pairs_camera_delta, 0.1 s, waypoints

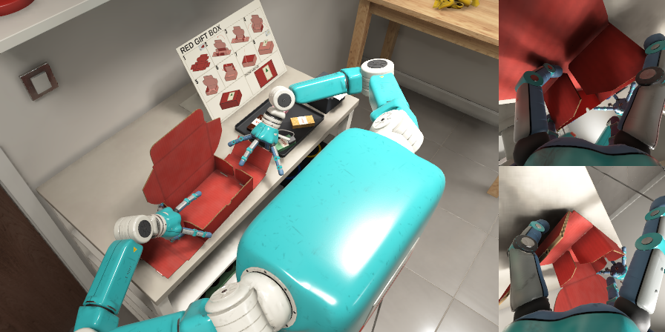R 12 -12 1261, -39 89 24, -47 3 -88, 124, tips 0 -65 123, 98 0 107, 0 73 123, -98 0 106. L -175 152 1152, 47 0 89, -78 -47 41, 126, tips 0 93 110, 45 0 123, 0 -81 120, -84 0 117. Base. Camera 1901, -2 -64 -76

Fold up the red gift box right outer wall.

R: position x=-12 y=+16 z=-1 rotation rx=+0.8 ry=+0.9 rz=-0.1 grip=-7 thumb thumb_x=+0 thumb_y=+6 thumb_z=+1 index index_x=-1 index_y=+0 index_z=+0 middle middle_x=+0 middle_y=+0 middle_z=+0 ring ring_x=+0 ring_y=+0 ring_z=+0 | L: position x=+0 y=+3 z=+4 rotation rx=-0.3 ry=+0.0 rz=-0.4 thumb thumb_x=+0 thumb_y=-2 thumb_z=+1 index index_x=+17 index_y=+0 index_z=-1 middle middle_x=+0 middle_y=+6 middle_z=+3 ring ring_x=+0 ring_y=+0 ring_z=-1 | base forward=+0 left=+0 turn_left=+0.0
